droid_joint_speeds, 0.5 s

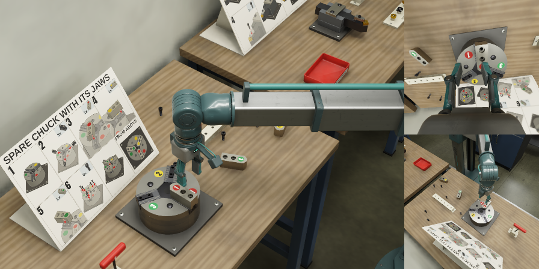R joints 49 93 181 166 0 -93 46, 576 -612 170, 0 0 -100, 100 -9 0, 42. Torso joints 687. Base. Camera 1376 56 1390, -55 -43 -72, -61 79 -1

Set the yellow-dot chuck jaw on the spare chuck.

[0.27, -0.05, -0.082, -0.080, 0.00, 0.06, 0.44, 0.56, 0.000, 0.000, 0.000, 0.000]
